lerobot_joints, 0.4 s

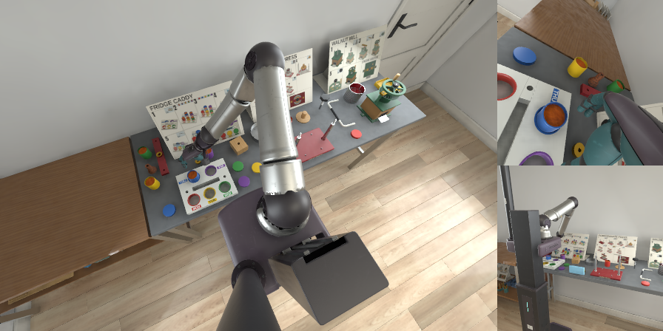R joints 14 66 34 105 -117 -5 42, 464 211 95, 0 0 -100, 29 96 -1, 82, tips 15 -2 124, 24 95 125, 6 95 125, -10 40 62, -22 40 56. Torso joints 880. Base. Camera -1 130 904, 39 -17 -90, -40 -92 0
{"j1.pos": 14.2, "j2.pos": 66.4, "j3.pos": 34.1, "j4.pos": 105.1, "j5.pos": -117.0, "j6.pos": -5.0, "j7.pos": 42.1, "grip.pos": 86, "thumb_x.pos": 14.6, "thumb_y.pos": -2.1, "thumb_z.pos": 124.3, "index_x.pos": 23.9, "index_y.pos": 95.2, "index_z.pos": 125.4, "middle_x.pos": 6.0, "middle_y.pos": 95.1, "middle_z.pos": 125.3, "ring_x.pos": -10.1, "ring_y.pos": 40.1, "ring_z.pos": 62.1, "little_x.pos": -22.0, "little_y.pos": 39.9, "little_z.pos": 56.1, "t1.pos": 880.5, "forward.pos": 0.0, "left.pos": 0.0, "turn_left.pos": 0.0}

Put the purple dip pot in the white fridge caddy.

{"j1.pos": 19.0, "j2.pos": 65.8, "j3.pos": 29.5, "j4.pos": 99.4, "j5.pos": -119.2, "j6.pos": -8.7, "j7.pos": 49.6, "grip.pos": 85, "thumb_x.pos": 14.6, "thumb_y.pos": -1.3, "thumb_z.pos": 124.3, "index_x.pos": 23.8, "index_y.pos": 95.4, "index_z.pos": 125.4, "middle_x.pos": 6.0, "middle_y.pos": 95.4, "middle_z.pos": 125.3, "ring_x.pos": -10.1, "ring_y.pos": 40.2, "ring_z.pos": 65.7, "little_x.pos": -21.3, "little_y.pos": 39.4, "little_z.pos": 58.8, "t1.pos": 880.1, "forward.pos": -0.2, "left.pos": 0.2, "turn_left.pos": 0.0}
